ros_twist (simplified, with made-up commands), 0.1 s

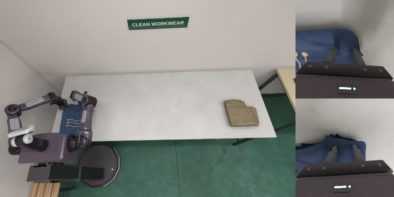R 540 -62 66, 0 0 -100, -24 -97 0, 45. L 533 154 67, 0 0 -100, 100 -6 0, 46. Base. Camera -163 -713 1554, 44 0 -90, -8 -100 -4

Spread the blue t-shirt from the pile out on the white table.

right_twist: {linear: {x: 0.001, y: 0.002, z: -0.004}, angular: {x: 0.00, y: 0.00, z: 0.00}}
right_gripper: {position: 0.045}
left_twist: {linear: {x: 0.000, y: 0.000, z: 0.000}, angular: {x: 0.00, y: 0.00, z: 0.00}}
left_gripper: {position: 0.046}
cmd_vel: {linear: {x: 0.000, y: 0.000}, angular: {z: 0.00}}
